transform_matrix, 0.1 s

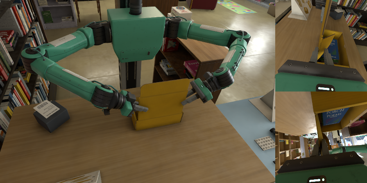R 613 -92 162, -1 85 -53, -100 -1 0, 7. L 609 98 162, -1 -85 -53, -100 0 0, 20. Base. Camera 1120 -268 750, -71 20 -67, 25 97 3
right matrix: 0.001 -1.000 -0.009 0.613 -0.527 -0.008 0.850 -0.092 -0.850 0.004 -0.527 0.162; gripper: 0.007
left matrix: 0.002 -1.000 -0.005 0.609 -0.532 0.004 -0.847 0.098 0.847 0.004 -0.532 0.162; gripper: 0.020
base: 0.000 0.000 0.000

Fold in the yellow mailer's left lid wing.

right matrix: -0.005 -1.000 0.002 0.614 -0.528 0.004 0.849 -0.090 -0.849 0.004 -0.528 0.162; gripper: 0.000
left matrix: 0.002 -1.000 -0.004 0.612 -0.531 0.003 -0.848 0.088 0.848 0.004 -0.531 0.162; gripper: 0.000
